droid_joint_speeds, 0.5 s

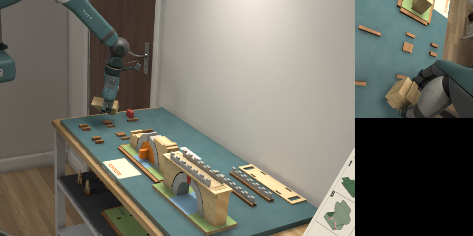R joints -74 55 81 57 105, 182 530 97, -57 14 -81, 65 -53 -54, 35, tips 15 19 124, 22 69 126, 4 69 126. Torso joints 731. Base. Camera 1847 -206 732, -79 50 -35, 51 86 7

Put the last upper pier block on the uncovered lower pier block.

[0.02, -0.22, 0.34, -0.58, -1.08, 0.79, 0.000, 0.000, 0.000, 0.000, 0.000, 0.000, 0.000, 0.000, 0.000, 0.000, 0.000, 0.000, 0.000]
